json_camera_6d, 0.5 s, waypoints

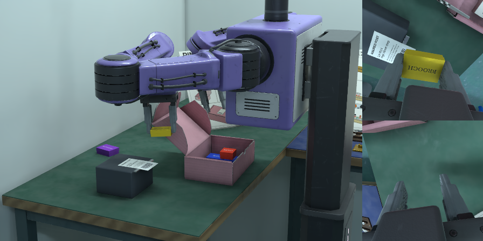R 112 -43 1953, 23 97 2, -90 21 39, 51. L -52 20 1607, 6 97 22, 99 -3 -13, 54. Base. Camera 632, -1 -96 -28
{"right": {"position": [0.112, -0.043, 1.953], "rotation": [-0.379, 0.109, -0.919, -0.896, 0.207, 0.394], "gripper": 0.051}, "left": {"position": [-0.052, 0.020, 1.607], "rotation": [0.116, -0.224, 0.968, 0.991, -0.034, -0.127], "gripper": 0.054}, "base": [0.000, 0.000, 0.000]}

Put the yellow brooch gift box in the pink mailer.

{"right": {"position": [0.112, -0.043, 1.953], "rotation": [-0.379, 0.108, -0.919, -0.895, 0.208, 0.394], "gripper": 0.051}, "left": {"position": [0.028, 0.023, 1.591], "rotation": [0.254, -0.001, 0.967, 0.946, -0.206, -0.249], "gripper": 0.050}, "base": [0.000, 0.000, 0.000]}
